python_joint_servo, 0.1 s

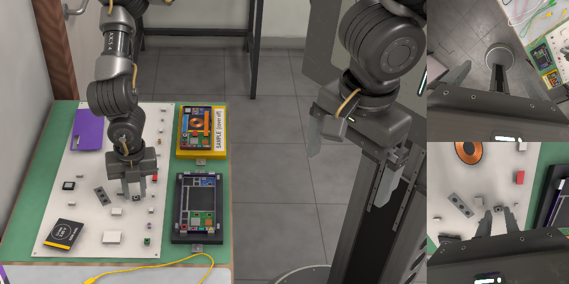R joints 74 50 -113 100 -56 -16 76, 432 -375 27, 0 0 -100, -88 48 0, 27. L joints 129 21 -93 129 -74 35 -157, 368 120 445, 0 0 -100, 0 -100 0, 110. Torso joints 866. Base. Camera 840 398 957, -48 -57 -67, -77 63 1
right.servo_j([1.290, 0.881, -1.974, 1.750, -0.983, -0.283, 1.321])
right.gripper.move(0.027)
left.servo_j([2.246, 0.367, -1.622, 2.260, -1.289, 0.603, -2.747])
left.gripper.move(0.110)
torso.move(0.866)
base.move(0.000, 0.000, 0.000)

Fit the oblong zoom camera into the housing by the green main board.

right.servo_j([1.269, 0.871, -1.975, 1.727, -0.964, -0.288, 1.303])
